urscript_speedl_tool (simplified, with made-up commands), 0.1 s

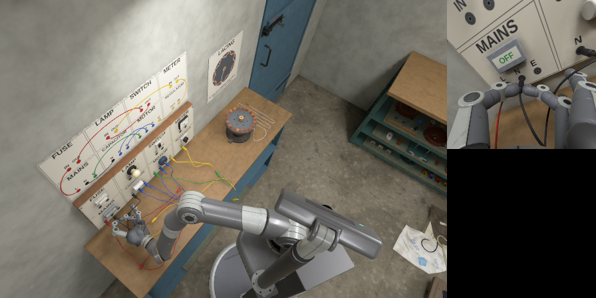R -410 1439 470, -82 6 56, 50 53 68, 4, tips 0 -16 160, 30 93 177, 0 12 161, -30 94 177. Base. Camera 2381, 6 85 53, 100 -7 0

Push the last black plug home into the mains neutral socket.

speedl(in_tool([0.000, 0.000, 0.000, 0.00, 0.00, 0.00]), a=5)
rq_move(255)
set_thumb([0.000, 0.000, 0.000])
set_index([0.000, 0.000, 0.000])
set_middle([0.000, 0.000, 0.000])
set_ring([0.000, 0.000, 0.000])
set_base([0.000, 0.000, 0.00])
